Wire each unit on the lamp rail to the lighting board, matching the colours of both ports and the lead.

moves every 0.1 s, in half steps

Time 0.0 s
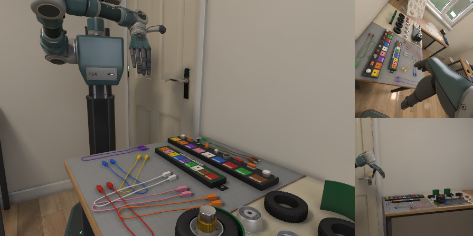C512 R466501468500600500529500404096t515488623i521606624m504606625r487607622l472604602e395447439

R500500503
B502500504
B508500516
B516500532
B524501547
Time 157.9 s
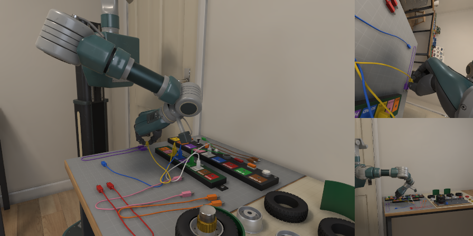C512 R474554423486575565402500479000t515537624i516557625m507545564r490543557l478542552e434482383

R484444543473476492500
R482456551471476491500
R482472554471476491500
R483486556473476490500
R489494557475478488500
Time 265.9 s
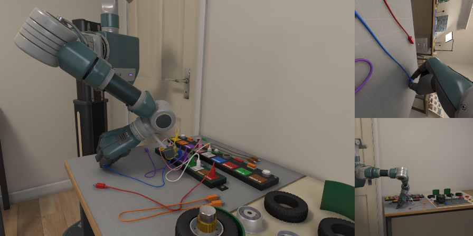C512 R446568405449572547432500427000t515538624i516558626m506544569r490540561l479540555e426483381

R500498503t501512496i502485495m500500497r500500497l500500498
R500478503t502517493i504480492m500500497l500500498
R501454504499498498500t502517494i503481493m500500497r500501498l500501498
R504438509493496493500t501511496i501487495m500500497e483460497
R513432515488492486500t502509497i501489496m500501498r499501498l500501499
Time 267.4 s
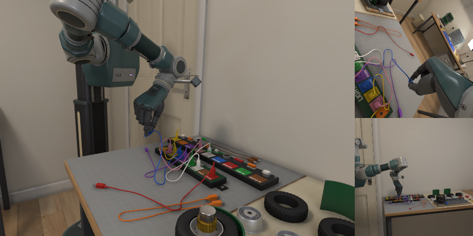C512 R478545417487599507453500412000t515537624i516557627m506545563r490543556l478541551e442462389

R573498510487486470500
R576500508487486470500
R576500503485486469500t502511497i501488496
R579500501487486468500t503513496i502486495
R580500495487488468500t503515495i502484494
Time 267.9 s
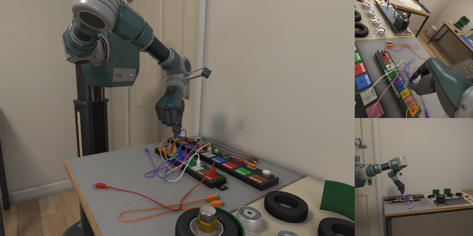C512 R500545418515599494465500406000t515537625i516557626m506545563r490543556l478541551e451462394

R581500490488486469500t503517494i503483493e516518506
R583504486490486468500t502519493i503481493
R581508482491486467500t503521492i504480492
R573514483491486467500
R563520482491486467500t503520492i502479491
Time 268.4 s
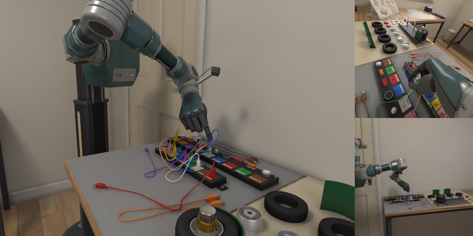C512 R523547413544589489477500403000t514540624i525556627m506545563r490543556l478541551e455467395

R547522484491488467500t505518493i495478490
R531522488494488467500t509516494
R514518492495490472500
R503512498496492481500t511519492i502480491
R501504502498494490500t507517493i501483493
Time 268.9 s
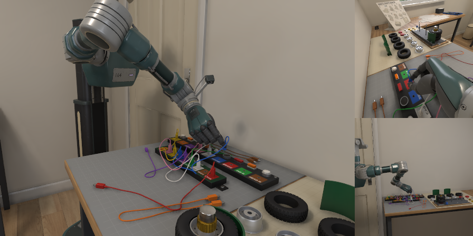C512 R532551410566574491487499401000t517537625i516556626m506545563r490543556l478541551e454473393

R498500501499498496500t503512496i501489496
Rt499510497i502491497
Rt498510497i502490497
hold
hold
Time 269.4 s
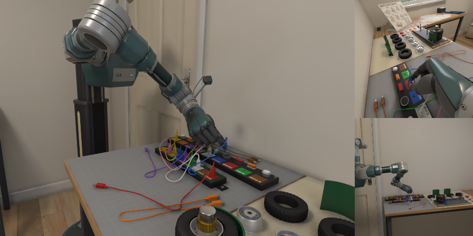C512 R532552410568573491488500401000t518537625i516558626m506545563r490543556l478541551e454474393

hold
R494508516491488501500
R491516529482478503500
R490522531478474503500
R491526526481474504500e519502513
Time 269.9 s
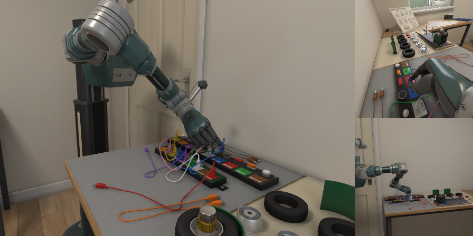C512 R531555414568573492500489401000t517538625i516558626m506545563r490543556l478541551e456475394

R493524515488484504500e514504510
R497518507496494501500e504514502
R500514503t499510497i502488496e500516500
R500508500e500510500
R500506503e505504504
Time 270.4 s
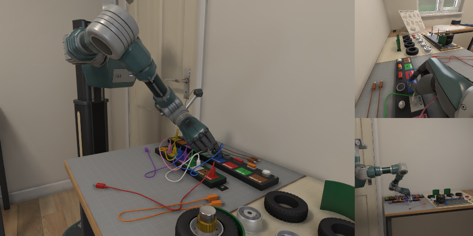C512 R530559416567574494508484402000t517537625i517557626m506545563r490543556l478541551e457477396

R500508503e504504502
R500510503i501487496
Rt499512496i501485495
R500508503t499514495i502483494
R500508503t500516494i503482493
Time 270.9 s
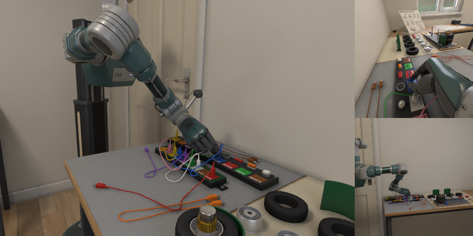C512 R530560416568573494508484402000t517538625i516557626m506545563r490543556l478541551e458477396

Rt500518493i504480492
Rt500520493i504478491
hold
R498506501
hold
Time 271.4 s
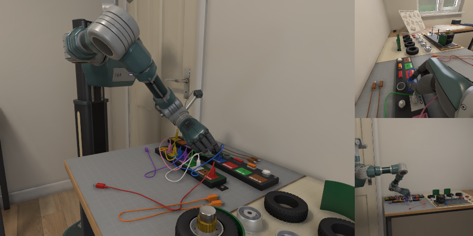C512 R530560416568573494508484402000t517538625i517557627m506545563r490543556l478541551e458477396

hold
R497508500t501523490i504474488
R497510500t502530485i505468483
R497514500t502531485i506467483
R497518502
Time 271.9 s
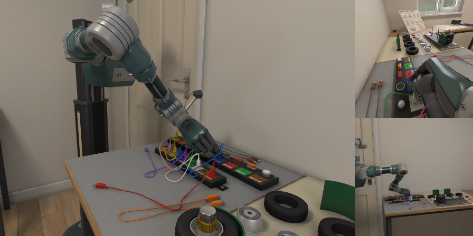C512 R530561416568573494508484402000t518539624i516557626m506545563r490543556l478541551e458478396

R498520504
R498520504
R498520504i507466482
R497518502
R498510501
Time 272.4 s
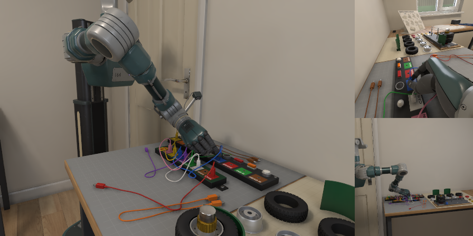C512 R529561416568573493508484402000t520540624i516558626m506545563r490543556l478541551e458479396

R501504502
R501504502
R500504503
hold
hold
R497508507t500531484i507464481
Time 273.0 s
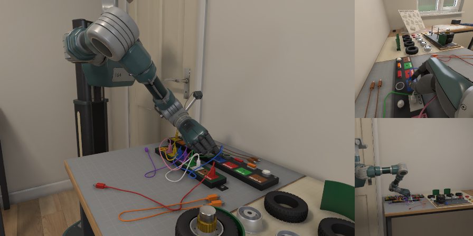C512 R530561416568573494508484402000t519540624i516557626m506545563r490543556l478541551e458478396

R497514510
R500516510
R501520509
R501520509
R500520510
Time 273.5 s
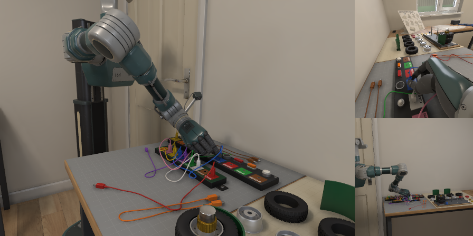C512 R530562416568573493507483402000t520542623i516559627m506545563r490543556l478541551e459479396

R497520510t499530485i507462480
R496518508
R495518506
R493516505
R496516505
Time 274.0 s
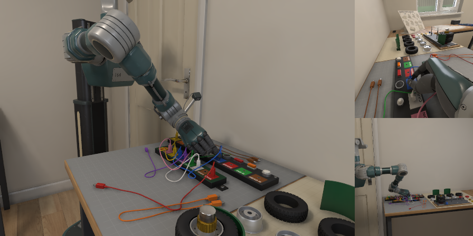C512 R529562416568573493508483402000t522543623i516560627m506545563r490543556l478541551e458480396

R501516504
R501508504
R501500504
R501498504
hold
